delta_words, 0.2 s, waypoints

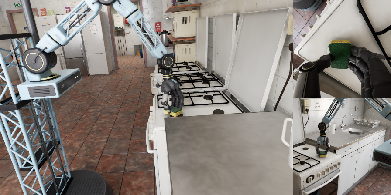R 119 483 1123, 10 99 -10, 71 0 70, 43, tips 0 -36 177, 30 31 178, 0 31 178, -30 30 178. Camera 467, -3 34 94, 100 8 0

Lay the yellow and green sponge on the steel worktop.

R down 1 near 27 cw 1 close 15t500505499i500497499m500497500r500497499
